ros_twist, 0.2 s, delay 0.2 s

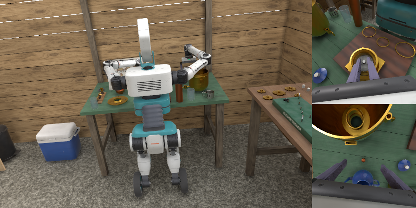R 540 -360 836, 0 0 -100, 0 100 0, 128. L 386 -6 811, -45 -45 -77, -70 71 0, 22. Base. Camera -1606 -91 1619, 89 3 -45, -1 -100 -10

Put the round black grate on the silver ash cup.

right_twist: {linear: {x: 0.000, y: 0.000, z: 0.000}, angular: {x: 0.00, y: 0.00, z: 0.00}}
right_gripper: {position: 0.128}
left_twist: {linear: {x: 0.065, y: 0.068, z: 0.107}, angular: {x: 0.00, y: 0.00, z: 0.00}}
left_gripper: {position: 0.022}
cmd_vel: {linear: {x: 0.000, y: 0.000}, angular: {z: 0.00}}
